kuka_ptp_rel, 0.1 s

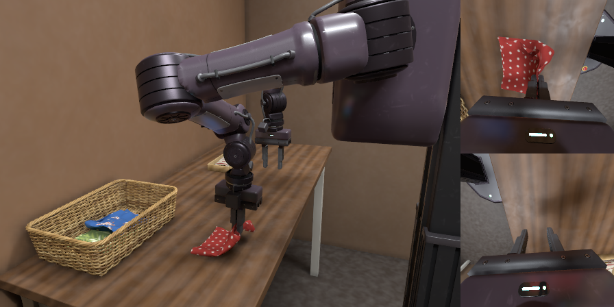R joints 102 68 -123 125 -69 -9 55, 349 -274 132, 0 0 -100, 100 -1 0, 39. L joints 79 20 -111 107 -69 -20 85, 354 43 58, 5 0 -100, -100 1 -5, 3. Torso joints 781. Base. Camera 66 754 489, 37 -88 -29, -92 -38 -3

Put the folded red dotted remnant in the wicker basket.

L: PTP_REL {A1 0.78, A2 0.29, A3 0.73, A4 0.32, A5 -0.82, A6 0.87, A7 0.10}
L: GRIP(3.4)
